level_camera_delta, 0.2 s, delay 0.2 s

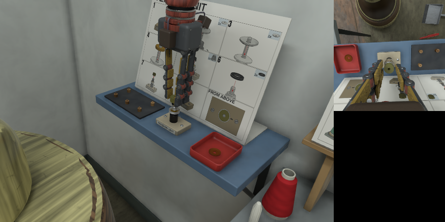R 36 313 608, 1 100 0, -70 0 72, 32. Base. Camera 409, 2 51 86, 100 -5 0

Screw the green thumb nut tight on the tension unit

R500500500500500500486 B500500500
